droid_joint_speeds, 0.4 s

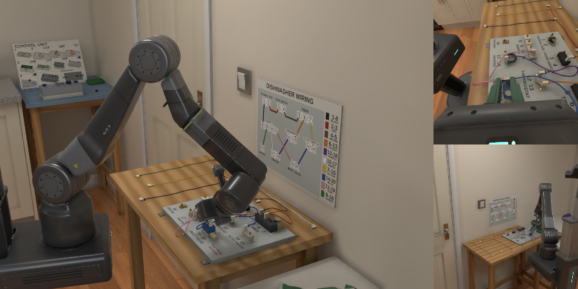R joints 25 48 84 36 87 35, 439 -91 71, -20 75 -63, 97 26 0, 17. Torso joints 462. Base. Camera 215 -1306 723, 19 92 -34, 98 -21 -1

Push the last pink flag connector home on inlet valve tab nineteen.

[0.00, 0.02, -0.01, 0.01, 0.01, 0.00, 0.71, -0.001, 0.000, 0.000, 0.000]
